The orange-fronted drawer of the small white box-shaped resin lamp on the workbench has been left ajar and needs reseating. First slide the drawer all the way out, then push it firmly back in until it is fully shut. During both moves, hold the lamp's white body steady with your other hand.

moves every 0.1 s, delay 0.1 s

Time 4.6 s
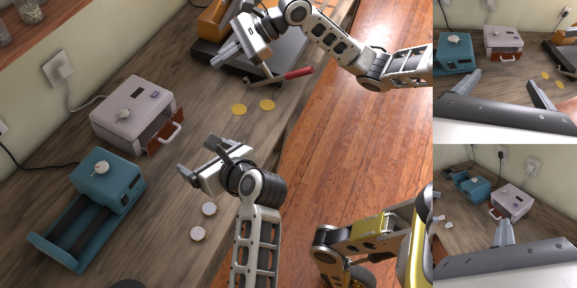C554 R497640412419556482463476590000e601651418 L491654357449554567579498561098e514643250

R484503503500503497500 L492507509498495498500e469443518
R468507508500506496500 L486514521497491498500e484473537
R454511512500509494500 L484518536497488497500e496499553
R450513515499510493500 L485520543496487497500
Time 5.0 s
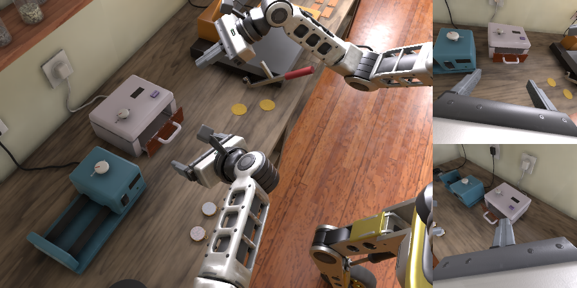C554 R486642415421560488468478592000e592649417 L487658365444557560572498569098e500621259

R451512517500510493500 L486519543496486497500
R455512518500509493500 L487519540496487497500e513505557
R461512517500508494500 L489517535497489497500e512493551
R472509513500506496500 L493511525498492498500e509487538
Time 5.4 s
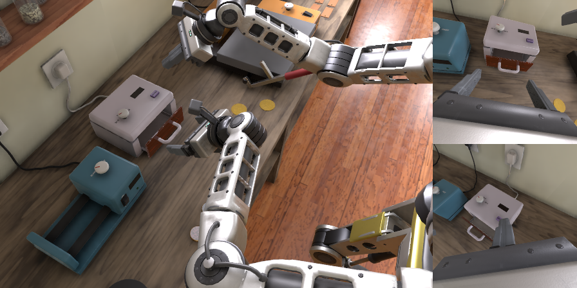C554 R466648422427569498479481596000e572641412 L480667382436563544557500582098e504624285

R483505508500504498500 L496506516499495499500e507490525
R492502504 Le503495511
L500501502
hold
